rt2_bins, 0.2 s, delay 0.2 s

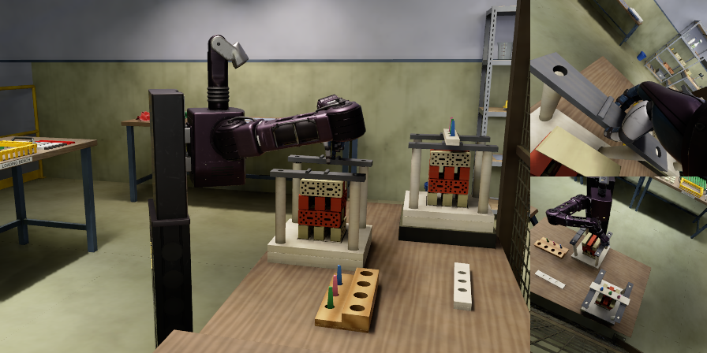R 412 9 275, 0 0 -100, 51 86 0, 34, tips 13 15 104, 20 62 105, 5 62 105, -9 35 47, -18 35 42. Base. Camera -205 -1604 586, 24 95 -21, 97 -24 0

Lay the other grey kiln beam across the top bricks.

0 128 128 127 128 128 128 186 126 106 135 129 141 131 128 140 132 128 128 128 128 128 128 128 128 128
